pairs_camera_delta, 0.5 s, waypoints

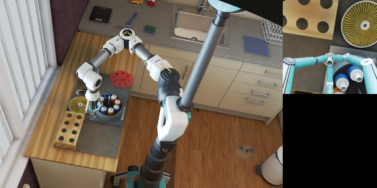R -305 104 1794, -15 63 76, 47 -64 61, 10, tips 0 -12 198, 10 6 198, -10 6 198. Base. Camera 1610, 14 -62 -77

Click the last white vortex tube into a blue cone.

position x=+71 y=-109 z=+31 rotation rx=+1.7 ry=-5.5 rz=-6.9 grip=-10 thumb thumb_x=+0 thumb_y=+11 thumb_z=-4 index index_x=-16 index_y=-9 index_z=-7 middle middle_x=+15 middle_y=-9 middle_z=-6 | base forward=+0 left=+0 turn_left=+0.0
